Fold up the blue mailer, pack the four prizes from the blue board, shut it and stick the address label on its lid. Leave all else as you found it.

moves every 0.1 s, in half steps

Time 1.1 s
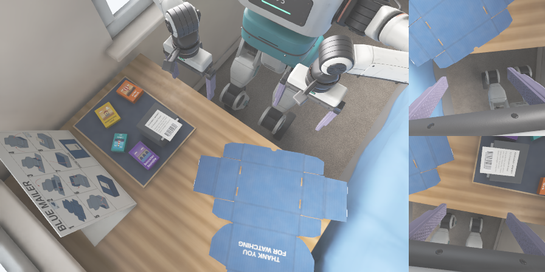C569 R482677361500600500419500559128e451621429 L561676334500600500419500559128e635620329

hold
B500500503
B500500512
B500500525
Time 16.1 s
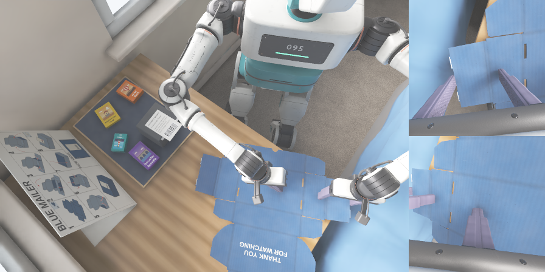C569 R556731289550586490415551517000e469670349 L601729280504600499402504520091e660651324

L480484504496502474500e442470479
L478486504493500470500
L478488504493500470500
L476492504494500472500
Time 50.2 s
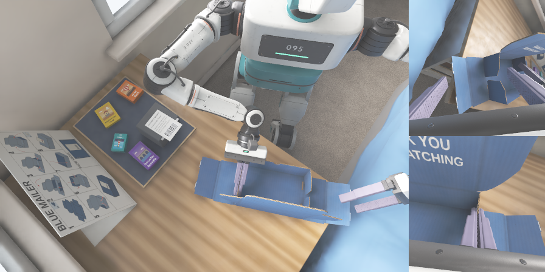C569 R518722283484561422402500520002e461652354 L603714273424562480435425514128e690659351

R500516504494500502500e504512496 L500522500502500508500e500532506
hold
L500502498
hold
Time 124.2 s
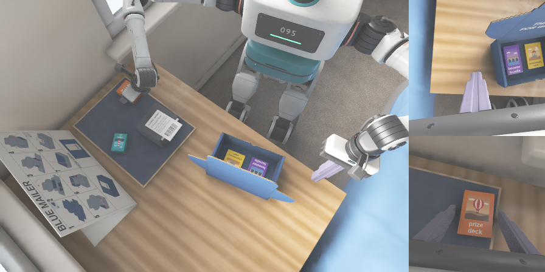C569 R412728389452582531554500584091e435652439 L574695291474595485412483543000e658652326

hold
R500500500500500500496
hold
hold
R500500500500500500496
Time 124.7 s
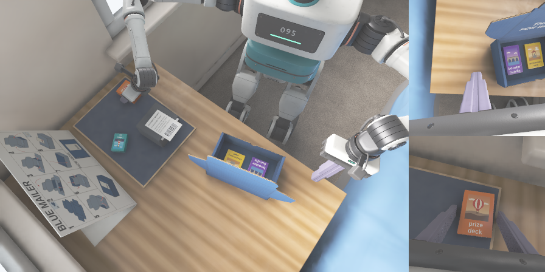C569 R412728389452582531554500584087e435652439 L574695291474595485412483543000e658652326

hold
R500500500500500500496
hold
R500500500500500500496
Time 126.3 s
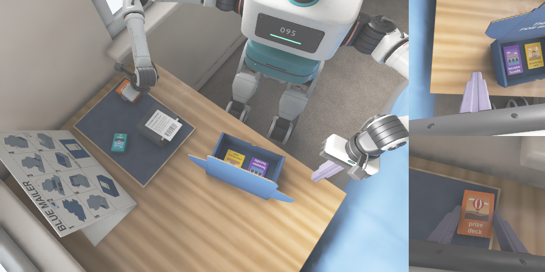C569 R412724388452582531554500584066e435651440 L574695291474596485412483543000e658652326

R520398488500492500500
R538416475502484500500
R557448459502474500500e508468476
R575476447500466500500
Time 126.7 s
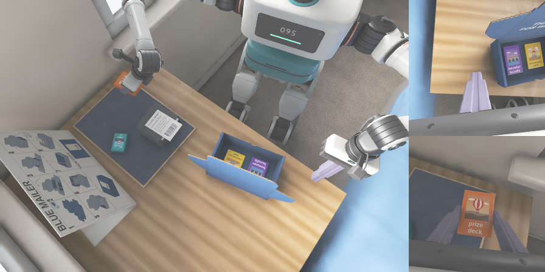C569 R420706383448582525543500590066e436644439 L574695291474596485412483543000e658652326

R583490443500464500500
R583492441500464500500
R585494440500462498500
R585494440500462498500e519476446
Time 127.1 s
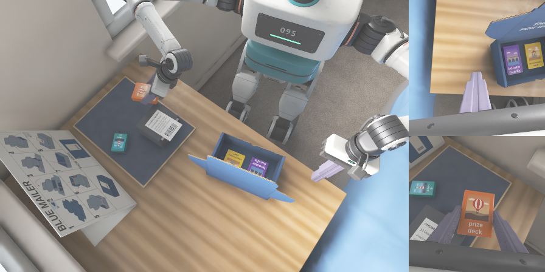C569 R439704370443582509516500599066e439640428 L574695291474596485412483543000e658652326

R585494440500464500500e521474444
R585492442500464500500e525478442
R587494440500462498500e527480444
R587494440500462498500
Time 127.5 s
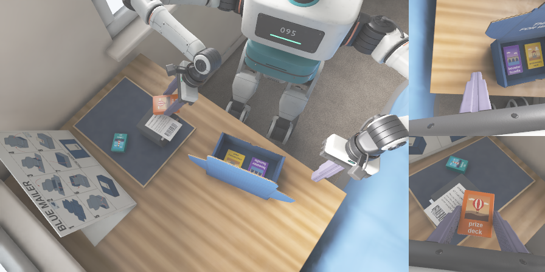C569 R459703357443582493487500599066e445635414 L574695291474596485412483543000e658652326

R587492442500462500500
R587492442500462500500
R589494438498464498500
R589496436500464498500
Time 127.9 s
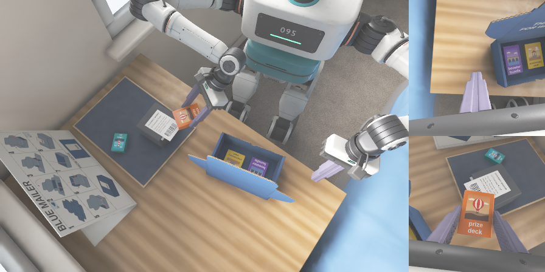C569 R476701346446582479462499593066e453632402 L574695291474596485412483543000e658652326

R587500434500464500500e545492449
R587504432498464500500e547494451
R587506430498466500500
R587506430500468498500
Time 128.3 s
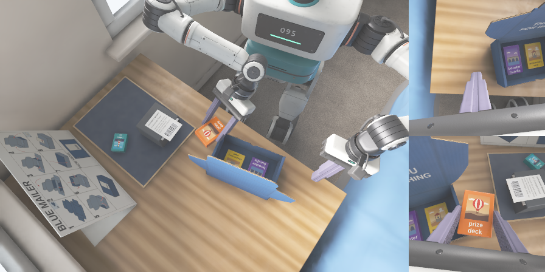C569 R499702330455582464436499577066e465631390 L574695291474595485412483543000e658652326

R587506430500468498500
R587506430498466500500
R587508430498466500500
R587506430498466498500
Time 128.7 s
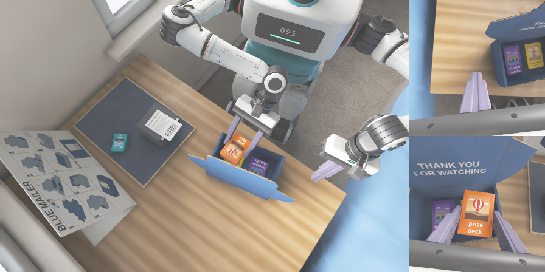C569 R516703317464582455421499561066e477634380 L574695291474596485412483543000e658652326

R587506430498466498500
R581506437498470500500
R549504461498482500500
R516500488
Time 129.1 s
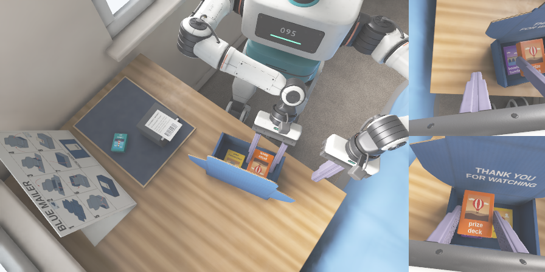C569 R536705302476582448409499541066e487637374 L574695291474595485412483543000e658652326

hold
R496498500500500500500
hold
hold
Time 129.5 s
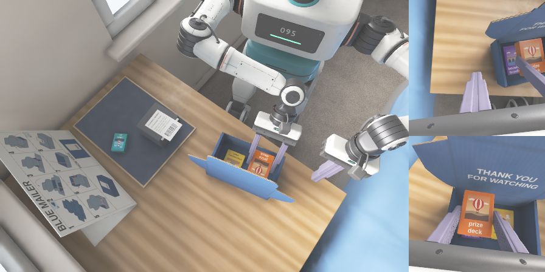C569 R535705302477582447408500540066e486637374 L574695291474595485412483543000e658652326

R500536500
R500572500
R500578500
R500564500
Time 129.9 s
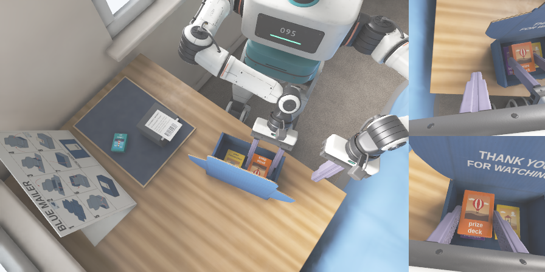C569 R535717302477582448409500540066e487643372 L574695291474596485412483543000e658652326

R500550500
R500536500500500500511
R500520502
hold
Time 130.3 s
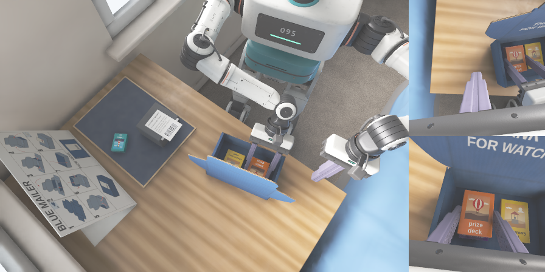C569 R535725302477582447409500540066e488648371 L574695291474595485412483543000e658652326

hold
hold
hold
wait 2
R500456500
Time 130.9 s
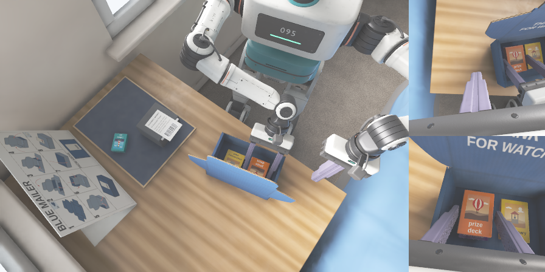C569 R535724302477582448409500540077e488647371 L574695291474595485412483543000e658652326

R498414502
R482408512502504498500
R460424523502510496517
R437452535504518494500
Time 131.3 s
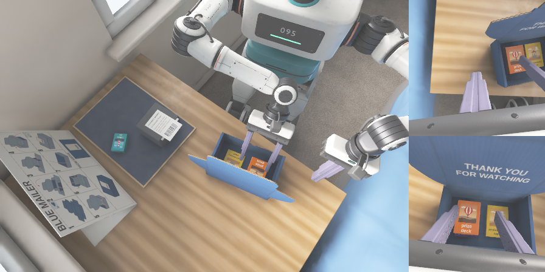C569 R529705306476583449411502545077e482638376 L574695291474595485412483543000e658652326

R421480547504524494500
R413492552504526494500
R411494552506526492500
R411492552506526492500
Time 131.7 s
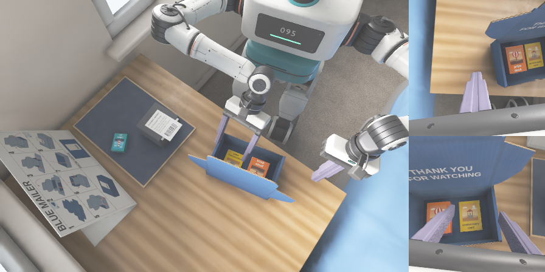C569 R509703317472586458422505562094e468636385 L574695291474595485412483543000e658652326

R411492554506526494500
R413492554506524494500e445494559
R413492552506526492500e449496561
R411494548506526492500e451502563
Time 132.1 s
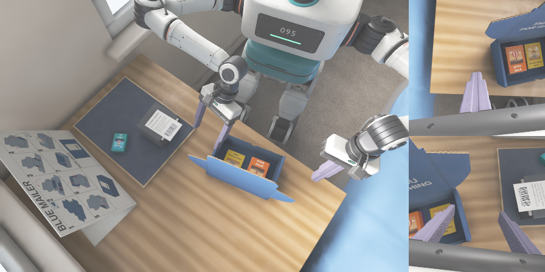C569 R492701327470589465433506574094e455635398 L574695291474595485412483544000e658652326

R409496544506526494500
R407498530506528494500
R402500514506528492500
R400504504506526492500
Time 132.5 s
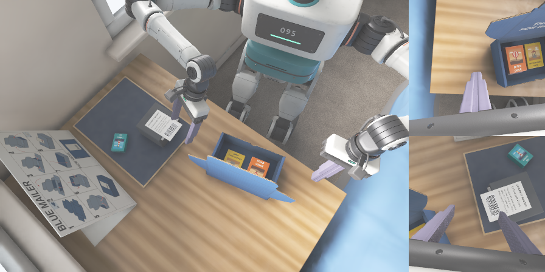C569 R468701333470592477453507588094e446638410 L574695291474595485412483543000e658652326

R400506502504526494500
R400506500504528494500
R400504500504528494500
R402504500504526494500
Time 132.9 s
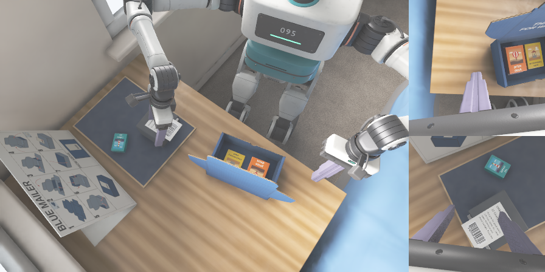C569 R445702333471595487473505596094e443641414 L574695291474595485412483543000e658652326

R402504500504526492500
R402504500504528492500e504502488
R402506500506528494500
R402504498504526494500
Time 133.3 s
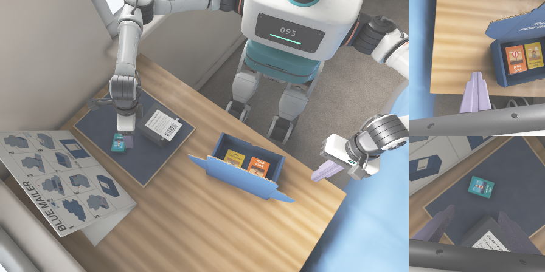C569 R423703333476597497494502600094e444643411 L574695291474595485412483544000e658652326

R406510498504524494500
R426532499504520496500
R450558499502514498500
R474574496
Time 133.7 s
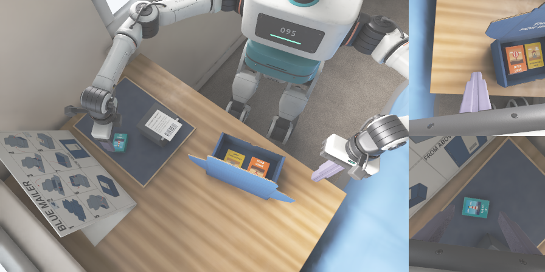C569 R409713333480598502508500600094e447648403 L574695291474595485412483543000e658652326

R492574496500502502500
R500546498
hold
R500500500
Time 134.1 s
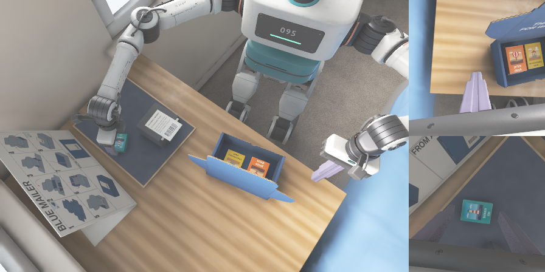C569 R409721332480598502508499600094e447653402 L574695291474595485412483543000e658652326

R500500500
R500502500
R500508500
R500518502
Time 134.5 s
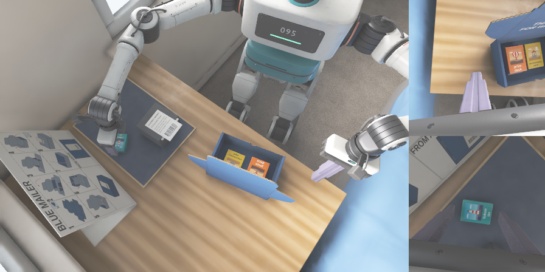C569 R408722332479598502508500600094e446653402 L574695291474595485412483543000e658652326

R500534500
R500544500
R500532500
hold
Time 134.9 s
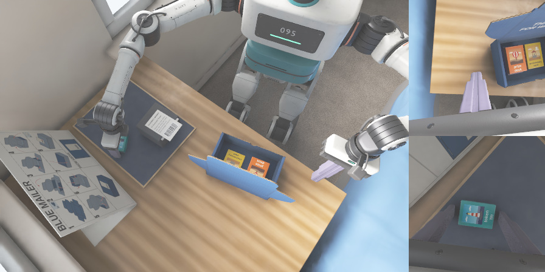C569 R408729332479598502508500600094e446657402 L574695291474595485412483543000e658652326

hold
R500498500500500500496
hold
hold
R500500500500500500496
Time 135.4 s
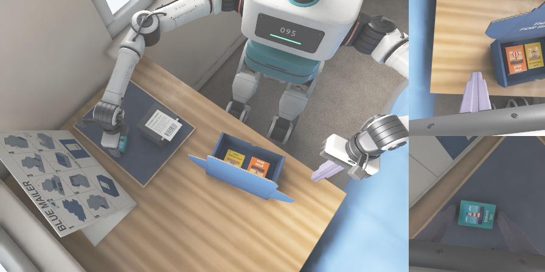C569 R408729332479598502508500600090e446657402 L574695291474595485412483543000e658652326

hold
R500500500500500500496
hold
R500500500500500500496
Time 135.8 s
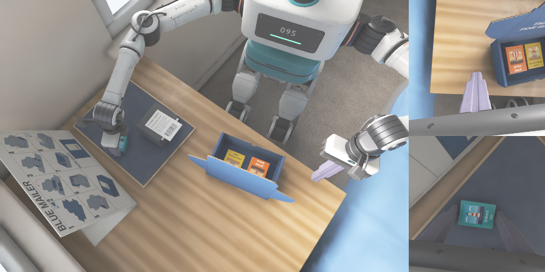C569 R408729332479598502508500600082e446657402 L574695291474595485412483543000e658652326

hold
R500500500500500500496
hold
R500500500500500500496
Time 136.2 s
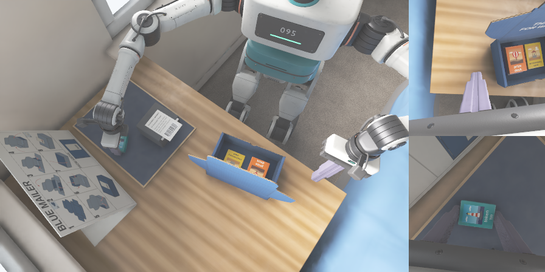C569 R408729332479598502508500600074e446657402 L574695291474595485412483543000e658652326

hold
R500500500500500500496
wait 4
R500454500
R504410500
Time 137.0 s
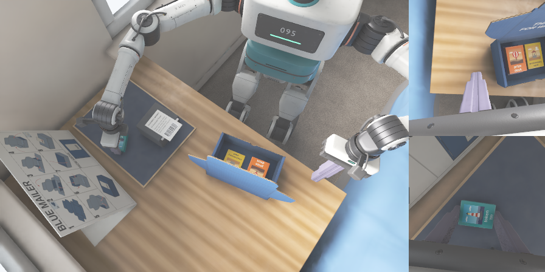C569 R408728333479598502508499600070e446655402 L574695291474595485412483543000e658652326

R518396500498494500500
R538410501500488500500
R566440501502478500500
R594472498502468500500
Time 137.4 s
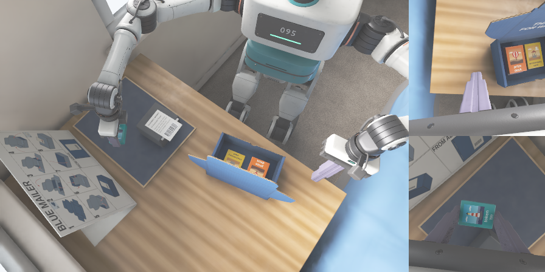C569 R417706332479598499498500600070e445646407 L574695291474595485412483543000e658652326

R604488500500464500500e489484530
R606492500500464498500e494482522
R608492500502464498500
R608492500502464498500
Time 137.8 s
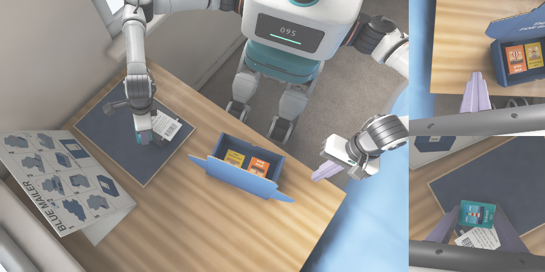C569 R440704333479598494470500595070e444642411 L574695291474596485412483543000e658652326

R610492500500462498500
R608492500500462498500
R608492498500464498500
R608492498502464498500
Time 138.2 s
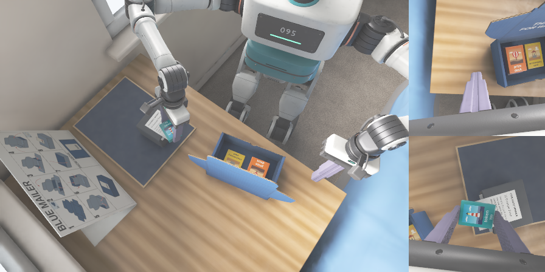C569 R465702333482598488444500583070e445641409 L574695291474596485412483543000e658652326

R606496488502464498500
R604500476500466498500e531486455
R599506460500468500500
R593510446500470500500
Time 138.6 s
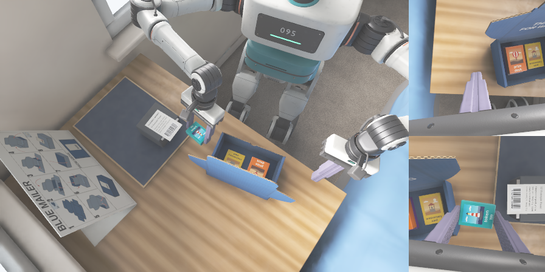C569 R488702329486598485424499565070e452638399 L574695291474596485412483543000e658652326

R589514438500470498500
R587514438498470498500
R587514438498472500500
R583512443498474500500
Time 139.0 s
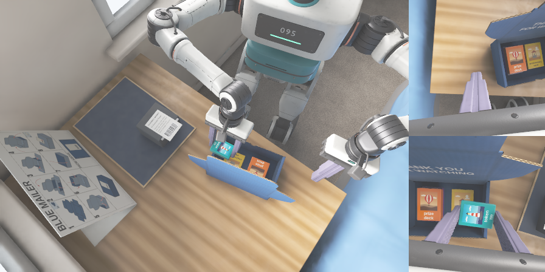C569 R506704317490598483413500549070e466640384 L574695291474596485412483543000e658652326

R549508465498484500500
R514502490
hold
hold
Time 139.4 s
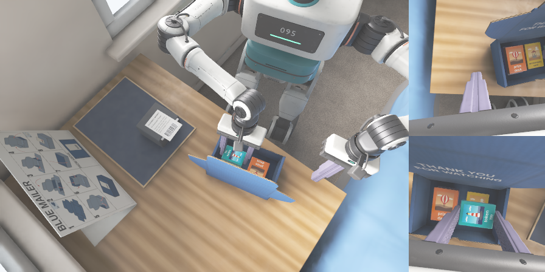C569 R515706311491598481408500540070e471641380 L574695291474595485412483544000e658652326

hold
hold
R498538500
R500576500
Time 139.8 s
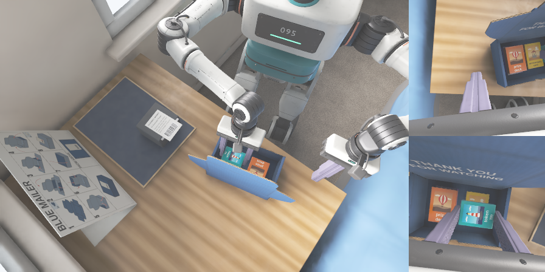C569 R515712311491598481409500540070e471643380 L574695291474595485412483543000e658652326

R500582500
R500568500
R500552500e498518498
R500538500500500500512
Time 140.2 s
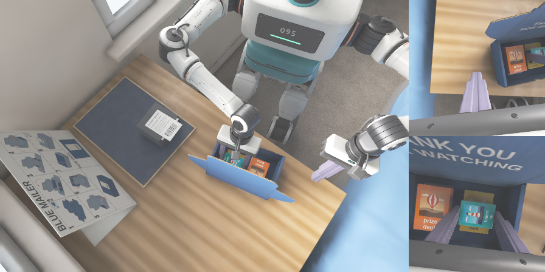C569 R514725311491598481409500541070e470650379 L574695291474595485412483543000e658652326

R500518500
R500506500
hold
hold
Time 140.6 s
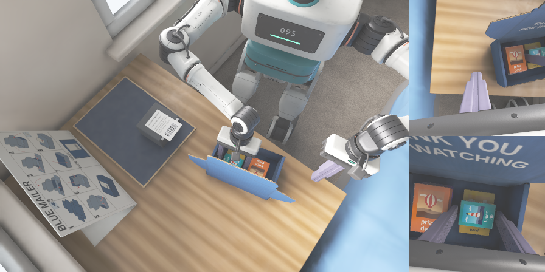C569 R515727311491598481409500540082e470651379 L574695291474595485412483543000e658652326

hold
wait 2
R500454500
R500410500
R500394498
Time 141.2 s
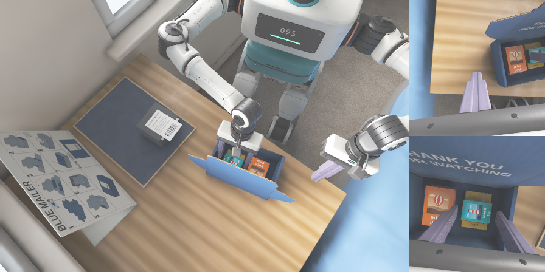C569 R515717311491598481409500540082e470646380 L574695291474595485412483543000e658652326

R500396494500500500460
R504396488500500500460
R504398484500500500460
R504400480
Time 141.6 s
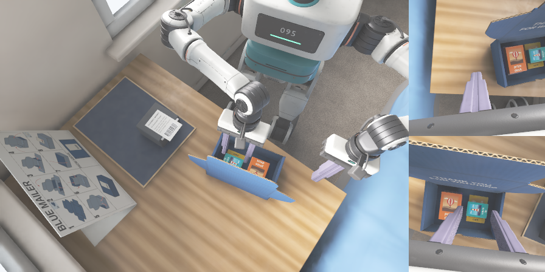C569 R515691308492598481409500540050e475636380 L574695291474595485412483543000e658652326

R504400478500500500460
R504400474496500502460
R499400470490500504479
R495402464486500506500
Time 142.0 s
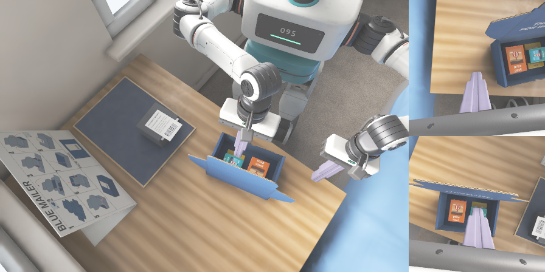C569 R515669302490597477409500540000e485627379 L574695291474596485412483543000e658652326

R491410456484500508500
R485442446486500508500
R481478444492500504500
R485496462496500502500
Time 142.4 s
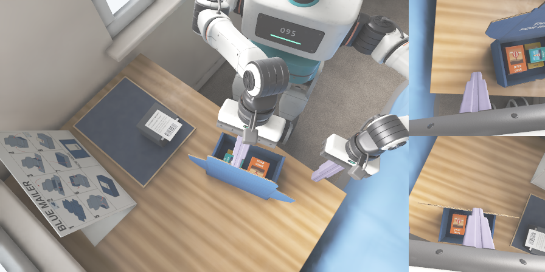C569 R513658292487594470408500540000e498623377 L574695291474595485412483543000e658652326

hold
hold
R500500500
R500502498
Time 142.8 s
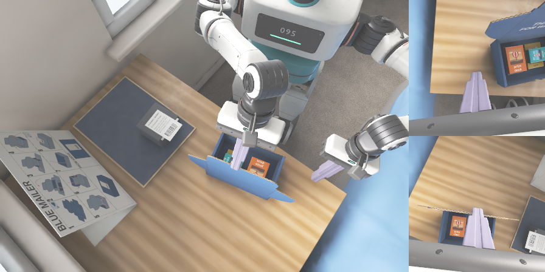C569 R513658290486594469408500540000e499624377 L574695291474595485412483544000e658652326

R498512498
R498522496
R498520498
R500514502
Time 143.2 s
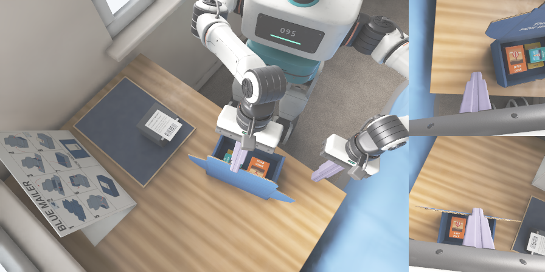C569 R512661290486594469408500540000e497625377 L574695291474595485412483543000e658652326

R504510508
R504512512
R508512518
R510514522
